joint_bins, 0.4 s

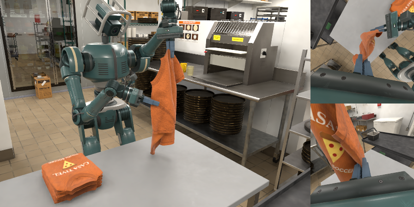R joints 33 2 -15 102 -131 69 150, 567 7 319, 54 78 -30, 83 -55 6, 3. L joints 133 11 -113 54 126 -98 -23, 540 97 525, 14 0 -99, -87 -47 -13, 3. Torso joints 462. Base. Camera 1443 -591 675, -79 53 -32, 55 83 2

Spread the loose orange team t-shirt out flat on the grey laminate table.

158 143 123 126 129 162 125 0 136 145 121 157 117 154 114 0 128 128 128 128
